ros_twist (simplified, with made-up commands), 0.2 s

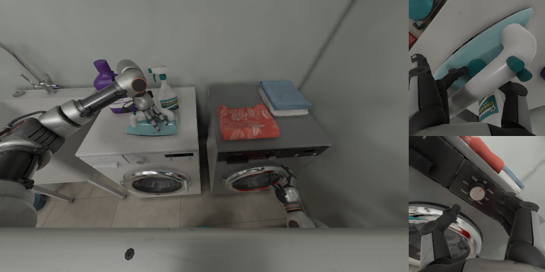R 405 -367 777, 100 7 0, 5 -74 67, 62, tips 0 -41 145, 23 38 146, 0 39 146, -23 38 146. L 616 273 943, 0 0 -100, 63 78 0, 33, tips 0 26 144, 23 -95 136, 0 -24 145, -23 -96 135. Base. Head 0 52. Camera 125 0 1428, 61 0 -79, 0 -100 0

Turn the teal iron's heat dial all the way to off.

right_twist: {linear: {x: 0.000, y: 0.000, z: 0.000}, angular: {x: 0.00, y: 0.00, z: 0.00}}
right_gripper: {position: 0.062}
right_thumb: {thumb_x: 0.000, thumb_y: 0.000, thumb_z: 0.000}
right_index: {index_x: 0.000, index_y: 0.000, index_z: 0.000}
right_middle: {middle_x: 0.000, middle_y: 0.000, middle_z: 0.000}
right_ring: {ring_x: 0.000, ring_y: 0.000, ring_z: 0.000}
left_twist: {linear: {x: 0.002, y: 0.004, z: 0.017}, angular: {x: 0.00, y: 0.00, z: 0.67}}
left_gripper: {position: 0.031}
left_thumb: {thumb_x: 0.000, thumb_y: 0.019, thumb_z: 0.003}
left_index: {index_x: 0.000, index_y: 0.014, index_z: 0.014}
left_middle: {middle_x: 0.000, middle_y: -0.025, middle_z: 0.005}
left_ring: {ring_x: 0.000, ring_y: 0.006, ring_z: 0.005}
cmd_vel: {linear: {x: 0.000, y: 0.000}, angular: {z: 0.00}}
head: {pan: 0.00, tilt: 0.00}
